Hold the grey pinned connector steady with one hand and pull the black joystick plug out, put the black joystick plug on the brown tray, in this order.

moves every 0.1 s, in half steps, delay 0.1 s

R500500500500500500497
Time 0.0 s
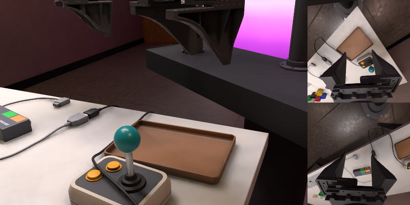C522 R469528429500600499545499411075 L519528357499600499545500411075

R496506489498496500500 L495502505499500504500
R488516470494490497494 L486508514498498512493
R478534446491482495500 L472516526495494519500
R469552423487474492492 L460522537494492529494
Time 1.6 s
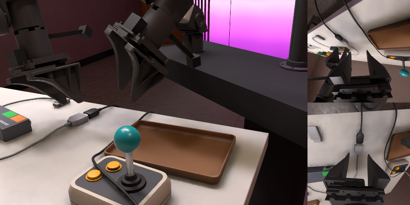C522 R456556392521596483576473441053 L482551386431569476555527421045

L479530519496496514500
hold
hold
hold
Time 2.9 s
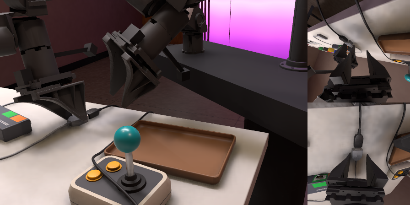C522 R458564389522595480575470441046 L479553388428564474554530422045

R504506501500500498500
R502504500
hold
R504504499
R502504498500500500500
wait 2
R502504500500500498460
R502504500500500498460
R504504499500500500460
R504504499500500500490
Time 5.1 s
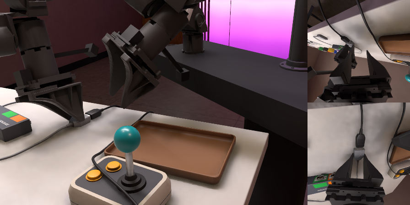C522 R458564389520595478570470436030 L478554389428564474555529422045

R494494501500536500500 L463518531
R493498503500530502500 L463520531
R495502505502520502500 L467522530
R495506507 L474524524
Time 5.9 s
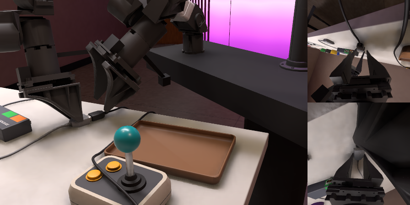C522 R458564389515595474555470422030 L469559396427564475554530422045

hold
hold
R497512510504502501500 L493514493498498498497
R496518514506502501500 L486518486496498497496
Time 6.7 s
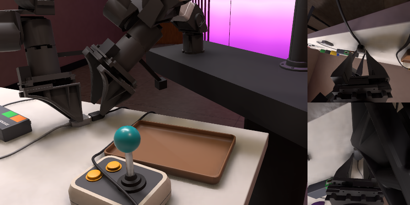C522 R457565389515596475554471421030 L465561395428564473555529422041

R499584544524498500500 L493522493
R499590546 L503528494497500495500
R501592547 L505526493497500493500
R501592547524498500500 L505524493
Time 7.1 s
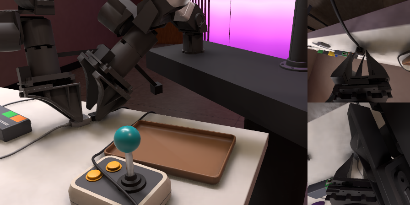C522 R457565389515596475554471421030 L464563394429564472556528422041

L505516497499500496500
L502506498498500500500
L501504496
hold
hold
L502506498500500500460
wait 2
L500502502500500500500
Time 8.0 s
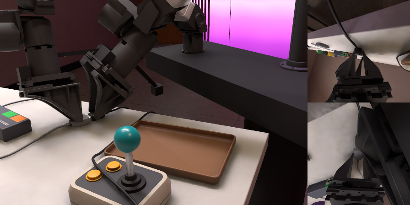C522 R457565389514596475554471421030 L465563395429565473555528422022

hold
L498502498
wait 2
R486600540521500507500 L523516522501508490500
R471606532518500513500 L548530544503518480500
R456610524515500520500 L576544562505526468500
R441612515512502528500 L605558582506534458500
R426614509509502534500 L639568602506542446500
R410616505506502539500 L667576616507548438500
R409616503 L667578614509548439500
R411614503 L631574572505534450500
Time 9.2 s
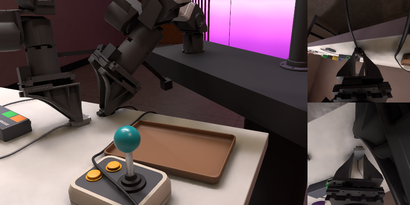C522 R457565389513596474554471421030 L474564406433572484547525415022

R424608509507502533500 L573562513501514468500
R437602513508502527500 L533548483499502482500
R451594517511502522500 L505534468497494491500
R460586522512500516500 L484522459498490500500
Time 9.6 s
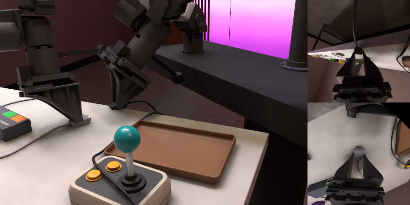C522 R457565389514596474554471421030 L475564407433572484547525415022

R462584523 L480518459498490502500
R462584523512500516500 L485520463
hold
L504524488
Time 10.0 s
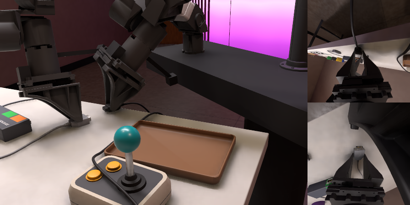C522 R457565389514596474554471421030 L472563403432571482550527417023

hold
R465582521 L507516493
R467578519510500514500 L511504496498498500500
R471570520510500512500 L513490492
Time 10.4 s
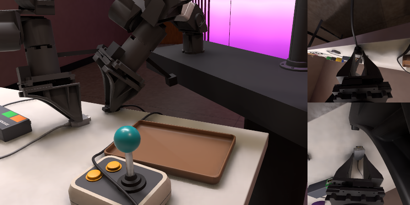C522 R457565389514596474554471421030 L472563403432571482549527417022

R479558517509500507500 L514474486498494502500
R485546516507500505500 L516454476498490502500
R490534515508500503500 L519434456499484506500
R494526511506500501500 L527426439499480508500
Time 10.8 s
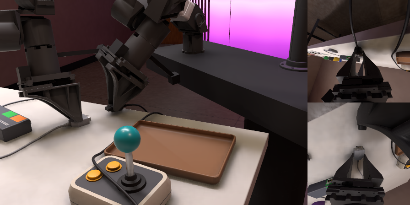C522 R457565389514596474554471421030 L475559399433571477554525420022

R496522512 L540438419499474506500
R496520512506500499500 L551460402499470504500
R496520512 L559480391501468504500
L561490388501468504500
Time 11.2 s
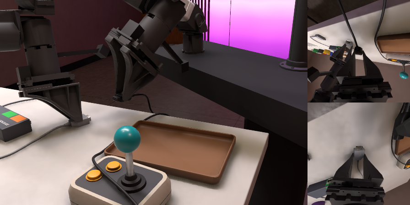C522 R457565389515595474554470421030 L484552383436569467566527430022

R497518510 L563492392501468504500
R497514508504502501500 L557496401501470504500
R497508506502502500500 L550510408501472508500
R497504504 L540528421501476508500
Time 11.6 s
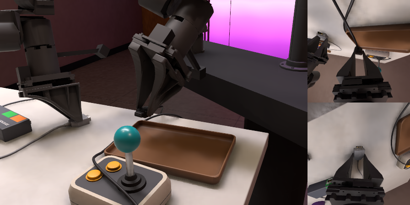C522 R457564389515595474554470421030 L495554365443569456577527443022

R498498502500502500500 L535548439499482504500
R496496501 L531556458498488498500
R498494500 L526550474497494493500
L525544481498496490500
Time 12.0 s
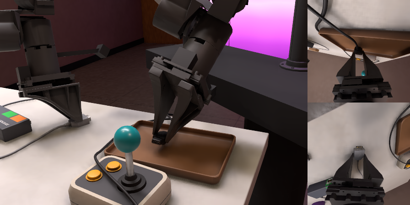C522 R458564388515595474554470421030 L501562357446569452581527448022

L527536484498498488500
L520526491
L511514496499500496500
L505506497500500500500
L505506497
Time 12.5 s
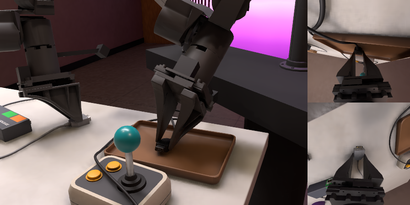C522 R457564389515595474554470421030 L501563357447569451582527449022

hold
hold
R498494500498502500517 L505506497500500498515
hold
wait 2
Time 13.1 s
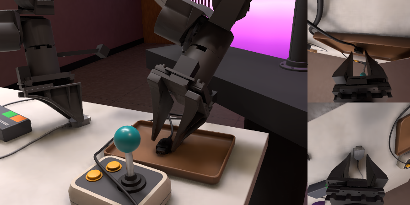C522 R457564389515595474554470421047 L501563357446569451581527449037

R498492502 L508506499
R495480503498500502500 L506490503500500500500
R493462505 L505470507500500502500
R495442518498500500500 L512444514
R500426528498500500500 L517422523499500504500
R504412539496500499500 L514412526
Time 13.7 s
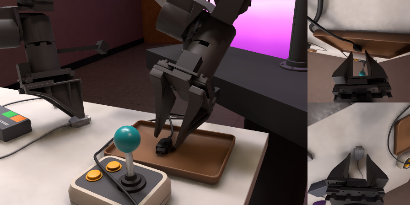C522 R458560391516595475553470421047 L504558358448570451582525448037

R511408548 L509412524
R517420551 L506430515
R520440543 L505452509
R516462529 L503474505
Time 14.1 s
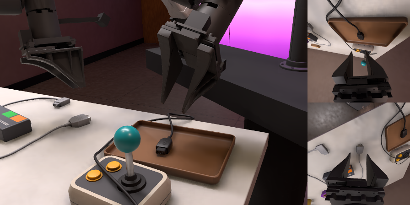C522 R459546399515595474554470421047 L506546362446569451581527448037

L499482504
hold
hold
hold
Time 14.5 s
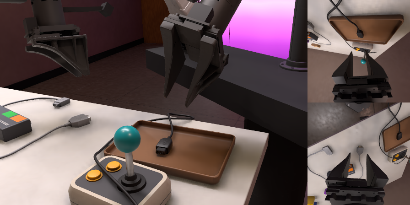C522 R460544401516595474554470421047 L507545362447569451582526448037

hold
hold
hold
hold
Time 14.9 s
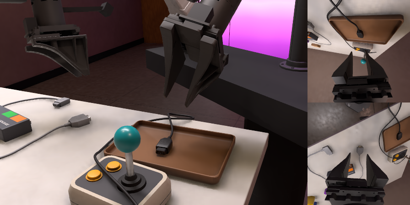C522 R460544401516595474554470421047 L507545362447569451582526448037

hold
hold
hold
hold
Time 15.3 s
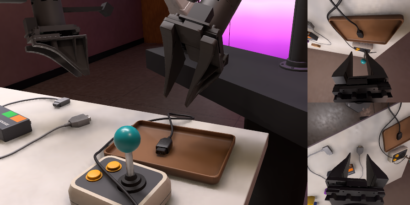C522 R460544401516595474554470421047 L507545362447569451582526448037

done
